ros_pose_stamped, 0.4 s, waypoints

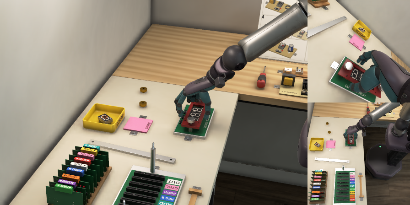R 485 184 56, 0 0 -100, 98 18 0, 66, tips 15 6 124, 23 87 125, 6 88 125, -10 40 62, -22 40 56. Base. Camera 2 1535 898, 37 -79 -49, -90 -43 2
pose: {position: {x: 0.4849, y: 0.1844, z: 0.0558}, orientation: {x: -0.641, y: -0.767, z: 0.002, w: 0.001}}
gripper: {position: 0.0665}
thumb: {thumb_x: 0.0151, thumb_y: 0.0060, thumb_z: 0.1244}
index: {index_x: 0.0234, index_y: 0.0873, index_z: 0.1254}
middle: {middle_x: 0.0064, middle_y: 0.0878, middle_z: 0.1253}
ring: {ring_x: -0.0096, ring_y: 0.0402, ring_z: 0.0616}
little: {little_x: -0.0218, little_y: 0.0401, little_z: 0.0561}
base: {forward: 0.0000, left: 0.0000, turn_left: 0.000}

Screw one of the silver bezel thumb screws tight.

pose: {position: {x: 0.4793, y: 0.2178, z: 0.0566}, orientation: {x: -0.642, y: -0.767, z: 0.001, w: 0.001}}
thumb: {thumb_x: 0.0152, thumb_y: 0.0062, thumb_z: 0.1244}
index: {index_x: 0.0235, index_y: 0.0870, index_z: 0.1255}
middle: {middle_x: 0.0064, middle_y: 0.0878, middle_z: 0.1255}
ring: {ring_x: -0.0096, ring_y: 0.0402, ring_z: 0.0645}
little: {little_x: -0.0209, little_y: 0.0390, little_z: 0.0595}
